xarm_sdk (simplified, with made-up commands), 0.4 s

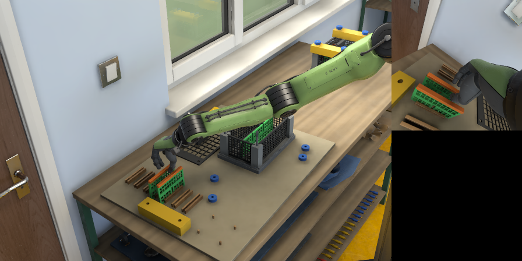R 478 -690 97, 1 -7 -100, 3 -100 7, 26, tips 15 26 124, 24 67 125, 7 68 125, -10 40 66. Base. Camera 1310 206 1037, -62 -56 -55, -64 77 -6
arm.set_servo_cartesian([477.7, -689.6, 96.9, 175.8, -0.3, 1.7])
arm.set_gripper_position(232)
arm.move_thumb(15.0, 26.2, 124.3)
arm.move_index(24.1, 67.3, 125.1)
arm.move_middle(6.6, 67.6, 125.1)
arm.move_ring(-10.0, 40.0, 65.9)
base.move(0.0, 0.0, 0.0)

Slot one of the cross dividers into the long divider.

arm.set_servo_cartesian([477.7, -689.9, 82.6, 175.6, -0.2, 1.6])
arm.set_gripper_position(234)
arm.move_thumb(15.2, 26.8, 124.3)
arm.move_middle(6.6, 67.7, 125.1)
arm.move_ring(-10.0, 40.0, 66.5)
